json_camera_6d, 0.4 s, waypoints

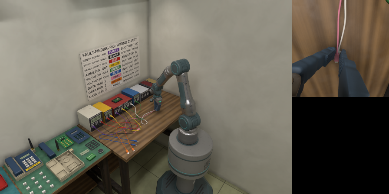R 97 109 1919, -3 82 58, -45 -52 72, 15. Base. Camera 1087, -1 -86 -51
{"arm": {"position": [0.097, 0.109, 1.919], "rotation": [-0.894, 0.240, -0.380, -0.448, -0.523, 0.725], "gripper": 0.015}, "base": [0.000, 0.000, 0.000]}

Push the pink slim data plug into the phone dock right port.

{"arm": {"position": [0.097, 0.109, 1.919], "rotation": [-0.894, 0.239, -0.380, -0.448, -0.524, 0.724], "gripper": 0.010}, "base": [0.000, 0.000, 0.000]}
